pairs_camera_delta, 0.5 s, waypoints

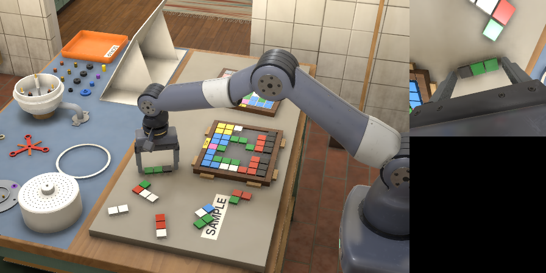R -132 84 1526, -1 80 60, -99 9 -12, 90. Base. Camera 1035, 0 -80 -61

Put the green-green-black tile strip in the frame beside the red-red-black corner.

position x=+0 y=+1 z=+1 grip=-16 | base forward=+0 left=+0 turn_left=+0.0
